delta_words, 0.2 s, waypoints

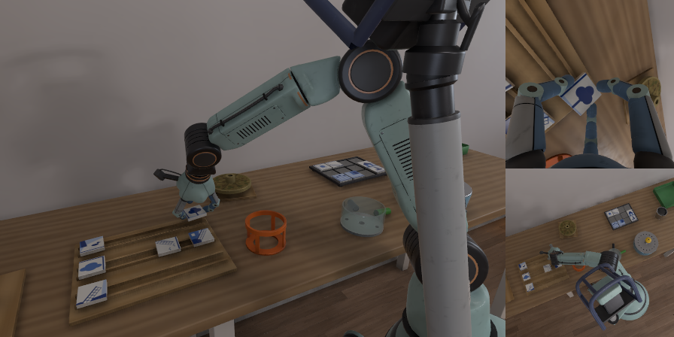R -172 423 747, -25 85 47, 58 -26 77, 44, tips 0 -35 146, 18 10 143, -28 21 146. Base. Camera 1260, -1 39 92, 100 2 0

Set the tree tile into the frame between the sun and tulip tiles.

R right 39 up 20 away 28 tipnear 1 close 15t500511497i500500500m510485496 B500500500
